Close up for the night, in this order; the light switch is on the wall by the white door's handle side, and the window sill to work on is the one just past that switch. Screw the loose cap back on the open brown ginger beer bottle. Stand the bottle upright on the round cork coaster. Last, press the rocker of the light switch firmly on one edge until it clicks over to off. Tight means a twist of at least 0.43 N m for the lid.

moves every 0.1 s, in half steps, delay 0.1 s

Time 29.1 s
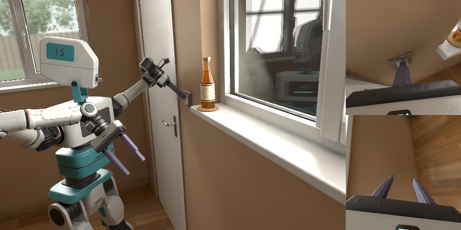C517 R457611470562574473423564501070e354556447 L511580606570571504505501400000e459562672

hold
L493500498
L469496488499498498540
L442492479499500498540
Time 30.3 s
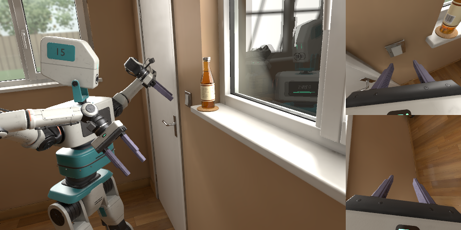C517 R458612470561574473423564501070e354555447 L492578600571570504506500400070e457553668

hold
hold
hold
hold
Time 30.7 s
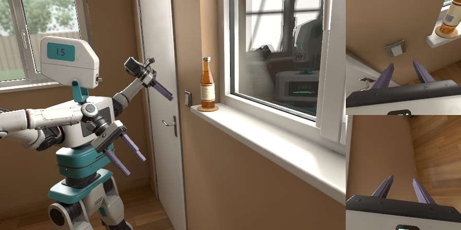C517 R458612470561574473423564501070e354555447 L492578600571571504506500400070e457553668

hold
hold
hold
hold
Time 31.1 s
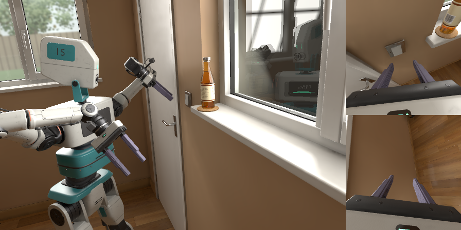C517 R458612470561574473423564501070e354555447 L492578600571571504506500400070e457553668

hold
hold
hold
hold
